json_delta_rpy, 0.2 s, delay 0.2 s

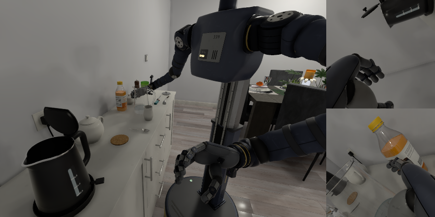R 187 -580 131, 44 88 -19, 90 -44 0, 96, tips 15 -34 109, 21 126 110, 4 127 111, -13 128 108, -29 121 89. L 478 319 221, 90 42 -14, -44 86 -26, 46, tips 15 -16 124, 21 -78 125, 4 -77 125, -12 -78 122, -28 -80 109. Camera 660 476 498, -50 -77 -39, -85 53 2

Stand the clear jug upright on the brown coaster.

{"right": {"position": {"x": 5.6, "y": 10.2, "z": -3.0}, "thumb": {"thumb_x": 0.0, "thumb_y": 0.9, "thumb_z": 2.0}, "index": {"index_x": 0.0, "index_y": -0.5, "index_z": 1.4}, "middle": {"middle_x": 0.0, "middle_y": -1.1, "middle_z": 1.7}, "ring": {"ring_x": 0.0, "ring_y": -2.8, "ring_z": 2.3}, "little": {"little_x": 0.5, "little_y": -3.9, "little_z": 2.0}}}
